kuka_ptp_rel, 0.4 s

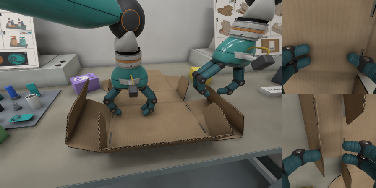R joints 89 61 -91 96 98 -63 -46, 479 -200 67, -1 13 -99, -11 99 13, 33, tips 0 -22 126, 12 28 130, -12 28 131. L joints 86 31 -85 83 82 -74 -12, 469 28 12, 1 0 -100, -13 99 0, 60, tips 0 38 137, 12 -39 139, -12 -38 138. Torso joints 479. Base. Head 0 33. Camera 195 0 253, 84 0 -55, 0 -100 0

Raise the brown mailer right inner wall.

R: PTP_REL {A1 -1.47, A2 -5.13, A3 -0.41, A4 -2.10, A5 -2.61, A6 1.64, A7 3.26}
R: GRIP(41.5)
R: SET_thumb({thumb_x 0.0, thumb_y -4.7, thumb_z 2.1})
L: PTP_REL {A1 -0.03, A2 -0.01, A3 -0.03, A4 0.09, A5 -0.04, A6 0.01, A7 0.10}
L: GRIP(59.1)
